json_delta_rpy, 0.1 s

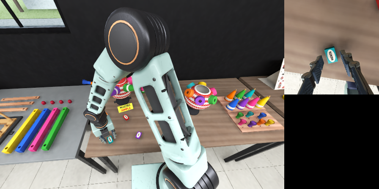R 275 308 21, 0 1 -100, 43 -90 -1, 47. Base. Camera 1 129 661, 70 -5 -71, -7 -100 0

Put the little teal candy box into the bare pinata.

{"arm": {"position": {"x": -0.7, "y": -0.3, "z": -2.1}, "grip": 0.17}}
